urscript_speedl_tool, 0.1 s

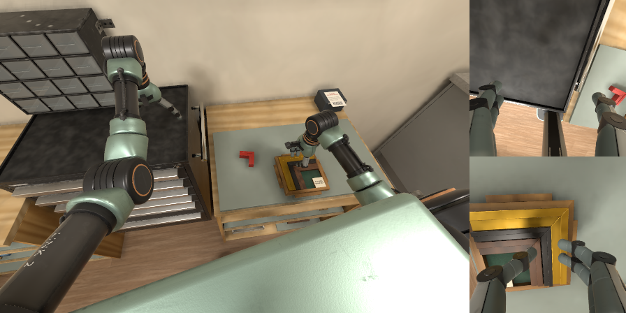R 261 656 416, -2 100 9, -15 -9 99, 30, tips 0 -24 146, 12 23 147, -12 23 147. L -268 474 457, 0 100 0, 95 0 31, 126, tips 0 75 145, 12 -74 147, -12 -74 147. Base. Camera 1556, 0 84 55, 100 0 0

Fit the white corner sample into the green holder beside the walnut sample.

speedl(in_tool([0.011, 0.004, -0.001, 0.00, 0.00, 0.00]), a=5) # right
rq_move(194) # right
set_thumb([0.000, 0.000, 0.000]) # right
set_index([0.000, 0.000, 0.000]) # right
set_middle([0.000, 0.000, 0.000]) # right
speedl(in_tool([0.006, -0.008, 0.004, 0.00, 0.00, 0.00]), a=5) # left
rq_move(0) # left
set_thumb([0.000, 0.000, 0.000]) # left
set_index([0.000, 0.000, 0.000]) # left
set_middle([0.000, 0.000, 0.000]) # left
set_base([-0.023, -0.045, 0.08])
